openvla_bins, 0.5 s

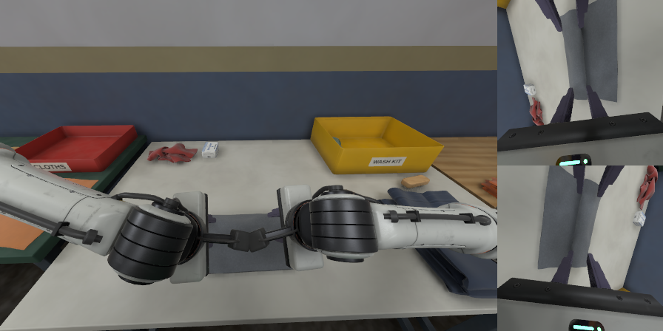R 63 143 448, -15 30 94, -8 -95 29, 34. L -90 152 436, 2 29 96, 8 95 -29, 32. Base. Head 0 35. Camera 451, 0 -81 -58

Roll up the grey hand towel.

125 106 146 60 132 123 76 126 105 146 59 132 123 71 128 128 128 128 128
